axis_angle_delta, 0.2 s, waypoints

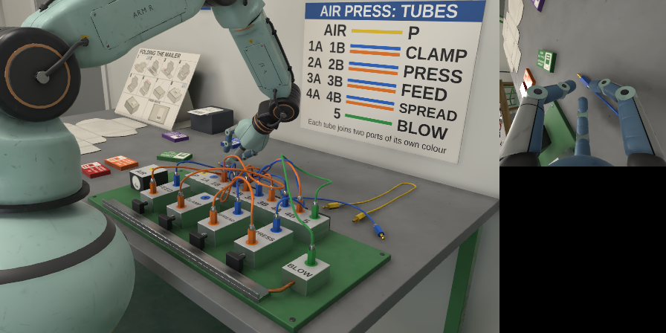R 584 83 29, 12 71 -69, -12 -68 -72, 25, tips 0 -21 146, 17 10 147, -18 10 147. Base. Camera -350 -575 406, 79 51 -34, 54 -84 0

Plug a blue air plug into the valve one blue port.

position: 0.2 0.9 -1.3; rotation: 0.94 -0.34 -0.05 0.5; gripper: 2.4; thumb: 0.0 0.0 0.0; index: 0.0 0.0 0.0; middle: 0.1 0.0 0.0
base: 0.0 0.0 0.0
